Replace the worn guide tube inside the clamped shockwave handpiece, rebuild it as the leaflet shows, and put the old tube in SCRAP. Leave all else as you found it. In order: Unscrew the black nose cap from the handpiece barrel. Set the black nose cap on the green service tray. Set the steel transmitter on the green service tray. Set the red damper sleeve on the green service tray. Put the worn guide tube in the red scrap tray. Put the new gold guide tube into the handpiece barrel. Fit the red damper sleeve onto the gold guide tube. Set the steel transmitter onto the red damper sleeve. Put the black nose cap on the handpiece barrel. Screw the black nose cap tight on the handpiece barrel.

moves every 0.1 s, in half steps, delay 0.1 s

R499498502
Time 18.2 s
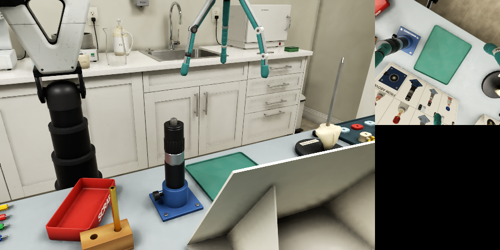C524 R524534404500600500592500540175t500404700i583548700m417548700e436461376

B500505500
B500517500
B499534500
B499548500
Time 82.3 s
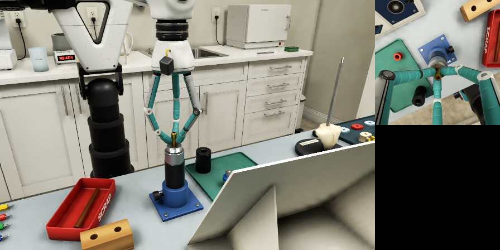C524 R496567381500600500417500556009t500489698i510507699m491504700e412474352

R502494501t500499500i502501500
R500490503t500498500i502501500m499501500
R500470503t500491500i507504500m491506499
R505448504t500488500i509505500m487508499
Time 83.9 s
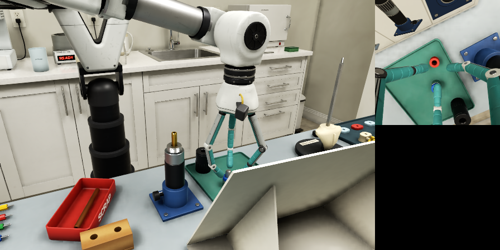C524 R529591380499600500417499556037t500476700i522512699m478513699e443492364

R506558502
hold
hold
hold
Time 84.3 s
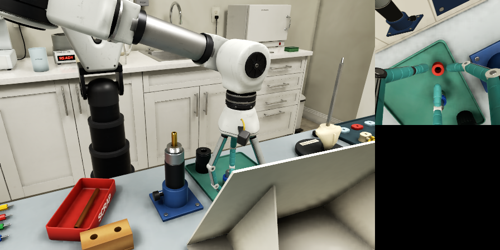C524 R530599380500600500417500556037t500476700i522512699m478513699e444496365

hold
R499514502
R499528502
R499536502
R500532503
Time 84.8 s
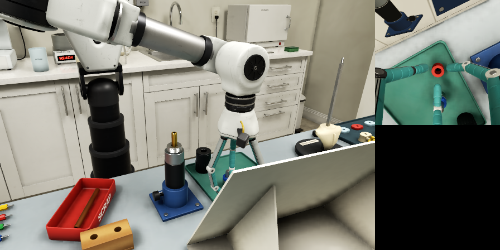C524 R530602380500600500417500556037t500476700i522512699m478513699e444499365

hold
R500508503
hold
hold
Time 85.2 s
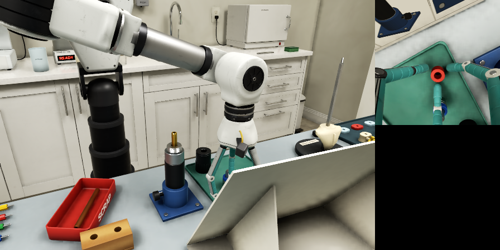C524 R530605380500600500417500556037t500476700i522512699m478513699e444500366

hold
Rt500503500i498499500m502499500
R500498503500502500500t500505500i493496500m507496500
Rt500505500i491495500m509495500
R500498503500504500500t500505500i496498500m504498500
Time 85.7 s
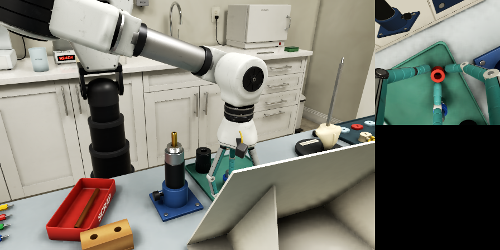C524 R530605380500600500417500556023t500481700i515509700m485509699e444501366

R500498503500504500500t500501500
R502498501500504500500t500506498i492495497m508495497
Rt500512495i483490493m516490493
R502494501t500518494i478487491m521487491
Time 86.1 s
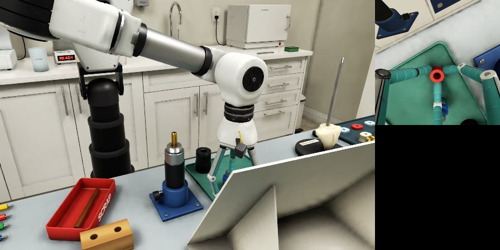C524 R530605380500600500418500558019t500483699i513508699m486508698e444501366

R499472502500498500500i479488491
R496442502500494500500t500516494e496462492
R489406501
R480380502
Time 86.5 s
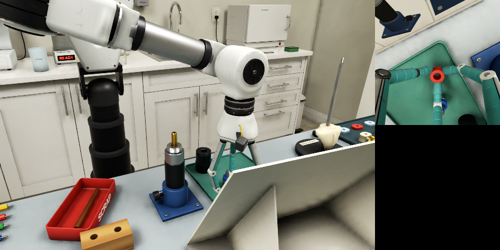C524 R529595380500600500417500556018t500484698i513508699m486508699e443495364

R468368505500498500500
R453368504e455416474
R441374503
R429378505
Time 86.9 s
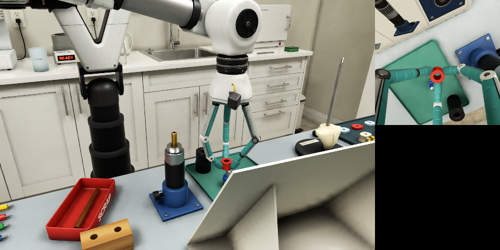C524 R522576380501600500417501555018t500484698i513508699m486508699e435482360

R417388505
R407398504t500515495i480487491m521488491
R398422505e408450474
R398446505500500503500e408462477
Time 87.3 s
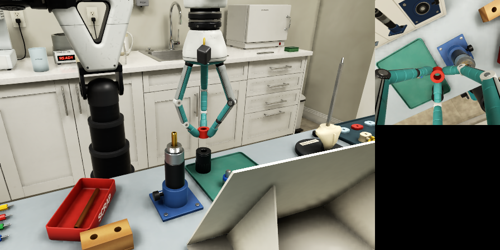C524 R508559381502600500417501555018t500484698i513508699m487508698e420471355

R421486506e436484484
R451514504e460502489
R479524504
hold
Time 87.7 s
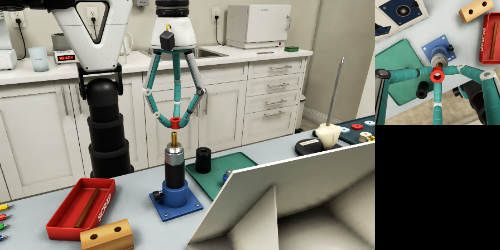C524 R496559381501600500417501555018t500484698i513508699m487508698e411469352

hold
hold
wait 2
R500500503
R499504504
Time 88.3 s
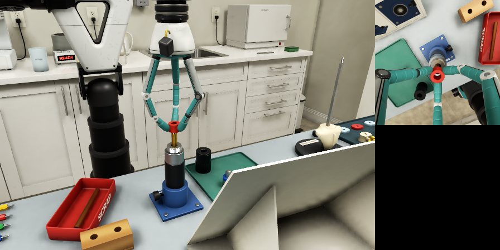C524 R496559381500600500417500555018t500484698i513508699m487508698e411469352

R499508504
R500512503
R500512503
R500512503
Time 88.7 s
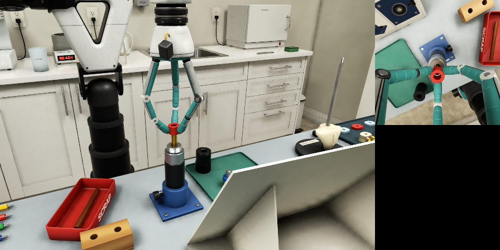C524 R496561381500600500417500555018t500484698i513508699m487508698e411470352

R500512503t500514496i479487491m521488491
R500514503
R502514501
R503514503
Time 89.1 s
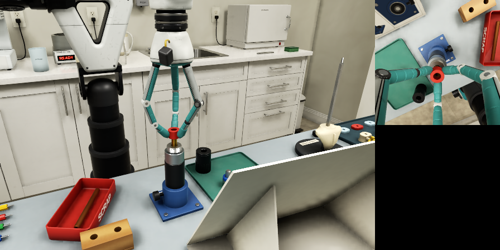C524 R496564381500600500417500555018t500484698i513508699m487508698e411472352

R503512503
R502512504
R500512503
R500514503
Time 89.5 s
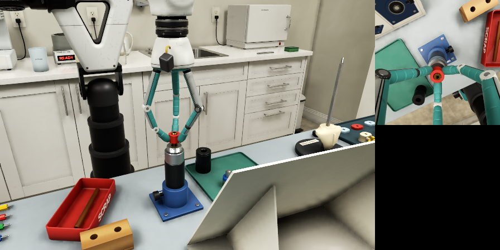C524 R496566381500600500417500555018t500484698i513508699m487508698e412473352

R500514503
R500512503
R500508503
hold
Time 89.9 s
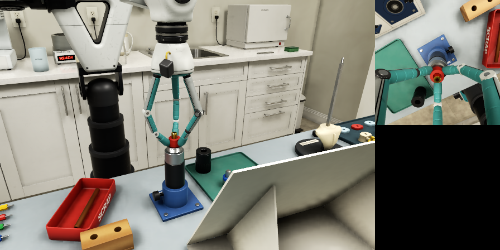C524 R496568381500600500417500555018t500484698i513508699m487508698e412475352

hold
R502498501
hold
hold
R500500503
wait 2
R500498503t500510497i486492494m514492495
Rt500502499i497498499m503498499
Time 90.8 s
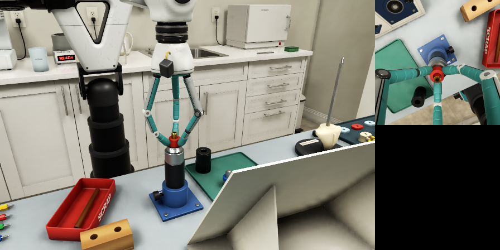C524 R496568381500600500417500555020t500483699i514508699m486508698e412475352

R500496503t500499500i501500500m499500500
Rt500499500i501501500m499501500
R500494503t500499500i501501500m499501500
R500490503t500498500i502501500m498501500
R500470503t500494500i507504500m494503500
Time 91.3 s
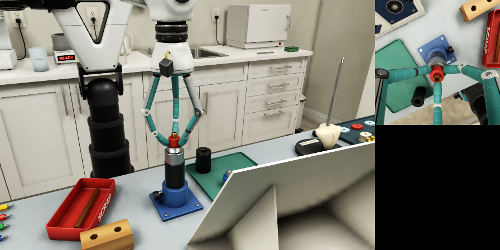C524 R496567381500600500417500555024t500481699i516509699m484510699e412474352

R505448504t500494500
R521434512t500496501m495503501
R542436524t500498501
R574466539e570482525
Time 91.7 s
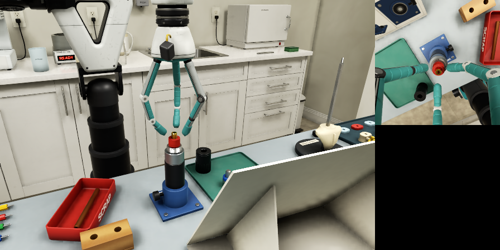C524 R500557383500600500417500555039t500474700i522513699m478513700e413470353

R598502551i501500501
R608540557
R607566556
R595588551
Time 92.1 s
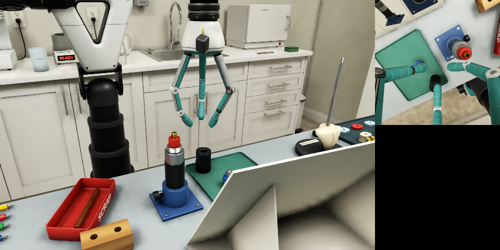C524 R515562390499600500417499555039t500474700i523513700m478513700e431473359

R582602545e584564539
R564614536e571570537
R550618527e556570532
R532606518
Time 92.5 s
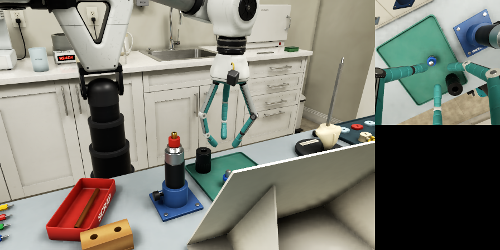C524 R528583397499600500417499555039t500474700i523513700m477513700e445484366

R517588511
R508554506
hold
hold
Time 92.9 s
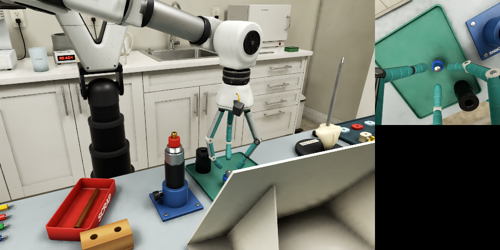C524 R530592397500600500417500555039t500474700i523513700m477513700e447491368

hold
hold
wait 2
R500530500
R498560499
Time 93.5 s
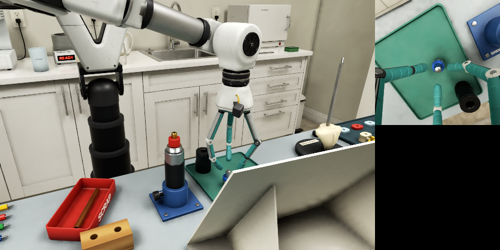C524 R530592398500600500417500555039t500474700i523513700m477513700e447492367

R497578500
R500568500e508538509
R500542503
R500520503
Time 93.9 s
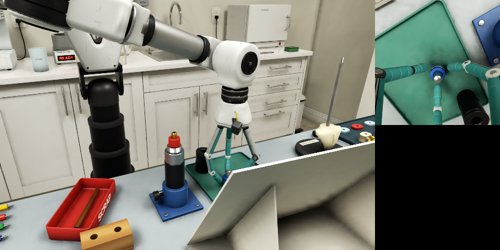C524 R530605397500600500417500555039t500474700i523513700m477513700e449499369

hold
hold
hold
Rt500503500i497498500m503498500
R500498500500502500500t500505500i495497500m505497500
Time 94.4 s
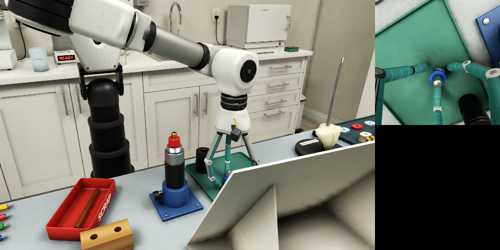C524 R530606397500600500417500555039t500474700i523513700m478513700e449499369

R500498500500504500500t500505500i495497500
Rt500505500i495497500m505497500
R500498503500504500500t500501500i498499500m501499500
R500498503500504500500t500505499i493496498m507496498
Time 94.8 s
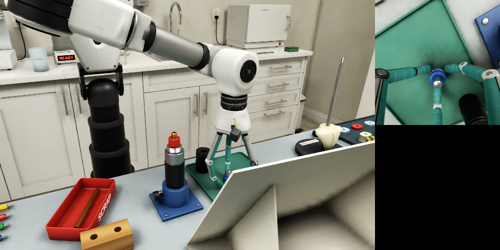C524 R530606397500600500418500557026t500481700i517509700m483510700e449499369

Rt500511496i485492494m515491494
R500494503t500518493i477487490m522487490
R500470503500496500500m522488491
R499438502500494500500t500515495m522488491
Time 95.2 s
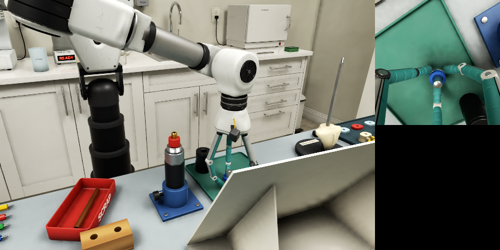C524 R530605397500600500419500558021t500484698i515509699m484509699e448499369

R496400499500494500500t500509497i486490494m515491494
R490374497e483428483
R479360491t500511497i483489493m518490493e469416478
R466360485t500514496i481489492m520490492e459414474
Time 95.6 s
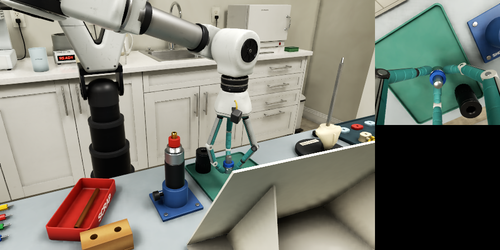C524 R529589397500600500417500556022t500483698i515508699m484509699e445488366

R446368477t500516495i479488491m522489491e440420467
R430378469e426426464
R415392459m522488491e407436459
R403408455t500515495i479487491e399446460
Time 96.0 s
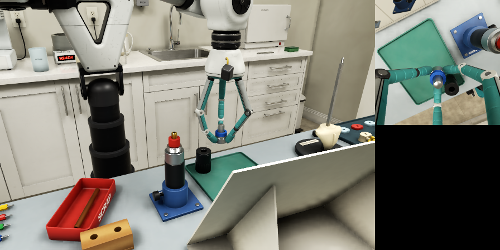C524 R520568392501600500417501556021t500483698i515509699m485509699e433474360

R392432449e391460460
R392456449e388474464
R412488460e412492472
R440512472
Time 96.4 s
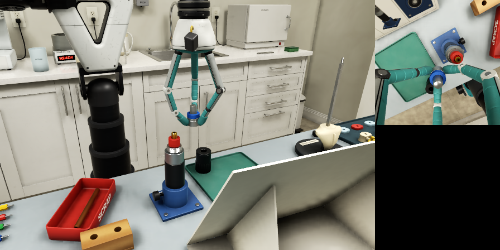C524 R502557384501600500417501556021t500483698i515508699m485509699e414469353

R470518489
R490512497
hold
hold
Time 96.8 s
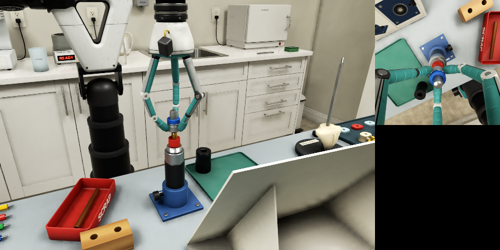C524 R496559381500600501417500556021t500483698i515508699m485509699e411470352

hold
hold
R502500501
R502504501
R502508501
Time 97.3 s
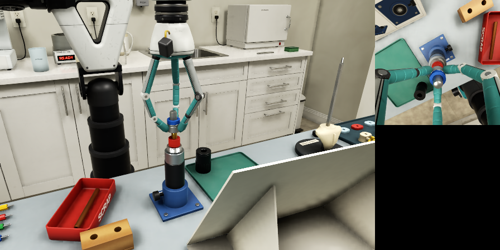C524 R496560381500600500417500556021t500483698i515508699m485509699e411470352

R502510504
R502512504
R502512504
R500512503
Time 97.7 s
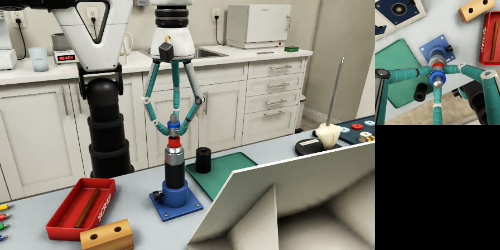C524 R496562381500600500417500556021t500483698i515508699m485509699e411472352

R500512503
R500512503
hold
hold
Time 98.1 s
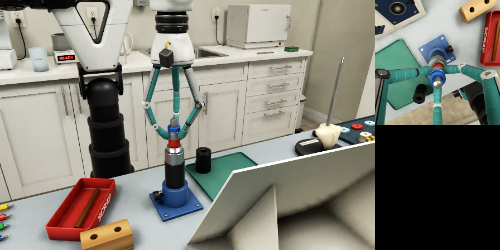C524 R496564381500600500417500556021t500483698i515508699m485509699e411473352

R500498503
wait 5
Rt500510497i486492495m515492495
R500496503t500502499i497498499m504498499
Rt500499500i501500500m499500500
Rt500499500i501501500m499501500
R502494501t500499500i501501500m499501500
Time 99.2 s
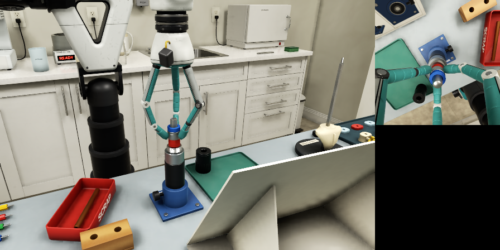C524 R496563381500600500417500556026t500481698i517509699m483510699e411473352

R502490504t500498500i502501500m499501500
R502472504t500493500i506504500m494503500
R504454508t500487501i511507500m489506500
R512428523t500489501i510506500m490506500
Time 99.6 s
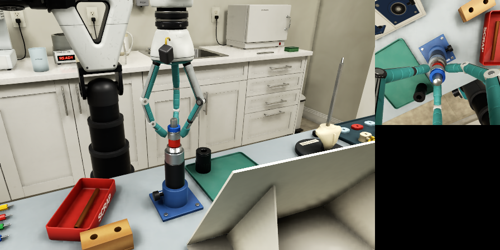C524 R496560381500600500417500556041t500472699i523514699m477513699e411471352

R523416547m494504500
R539432575t500498500e551456526
R550464597t500499500
R555506606t500499500m499500500
